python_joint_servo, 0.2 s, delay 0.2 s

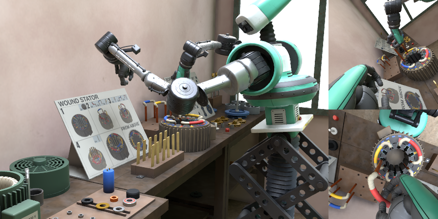R joints 112 18 -93 109 75 -99 -72, 486 -20 1018, 86 -32 -39, -38 10 -92, 0, tips 18 35 106, 19 56 108, 7 44 63, -10 42 56, -22 42 51. L joints 63 54 -18 79 111 -100 -57, 513 313 1061, 6 -28 -96, -16 94 -29, 13, tips 18 -27 106, 17 -67 108, 6 -43 74, -10 -40 66, -22 -39 60. Torso joints 219. Base. Camera -332 1619 1250, 46 -87 -18, -88 -47 1
right.servo_j([1.961, 0.312, -1.621, 1.895, 1.302, -1.723, -1.260])
right.gripper.move(0.000)
right.move_thumb(0.018, 0.035, 0.106)
right.move_index(0.019, 0.056, 0.108)
right.move_middle(0.007, 0.044, 0.063)
right.move_ring(-0.010, 0.042, 0.056)
right.move_little(-0.022, 0.042, 0.051)
left.servo_j([1.099, 0.949, -0.319, 1.382, 1.931, -1.753, -0.998])
left.gripper.move(0.013)
left.move_thumb(0.018, -0.027, 0.106)
left.move_index(0.017, -0.067, 0.108)
left.move_middle(0.006, -0.043, 0.074)
left.move_ring(-0.010, -0.040, 0.066)
left.move_little(-0.022, -0.039, 0.060)
torso.move(0.219)
base.move(0.000, 0.000, 0.000)

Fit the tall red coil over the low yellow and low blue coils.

right.servo_j([1.947, 0.314, -1.643, 1.912, 1.267, -1.710, -1.245])
right.move_thumb(0.020, 0.052, 0.096)
right.move_index(0.022, 0.038, 0.095)
left.move_index(0.017, -0.067, 0.107)
left.move_ring(-0.010, -0.040, 0.065)
left.move_little(-0.021, -0.039, 0.059)
